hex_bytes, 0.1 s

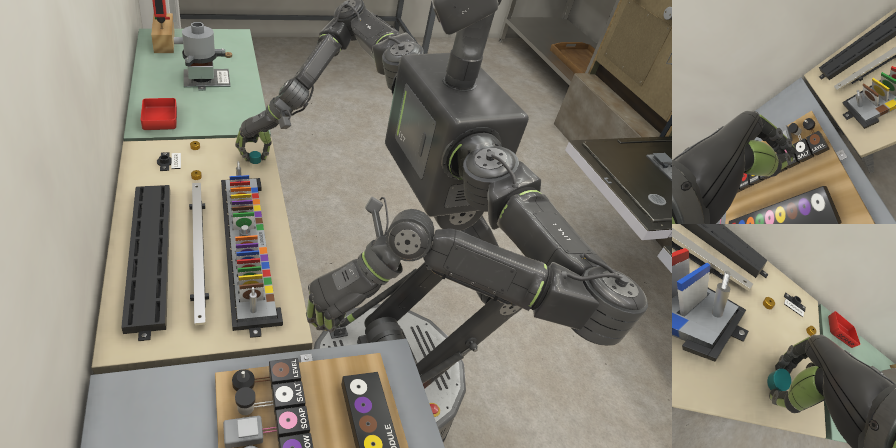R -149 928 1284, 0 100 0, -100 0 -3, 29, tips 15 21 125, 24 65 126, 7 66 126, -10 41 66, -21 39 60. L 55 740 572, -1 100 0, 96 1 28, 0, tips 15 -42 124, 24 -50 125, 6 -50 125, -10 -42 60, -22 -40 55. Base. Camera 947, 6 67 74, 100 -9 0

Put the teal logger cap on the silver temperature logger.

800800800800800800DF280C8927CF7F67BB7EA7F47CA7E98007FE7EC7FF8007E8800800800800800800FFF800800800800800800800800800800800800800800800800800800
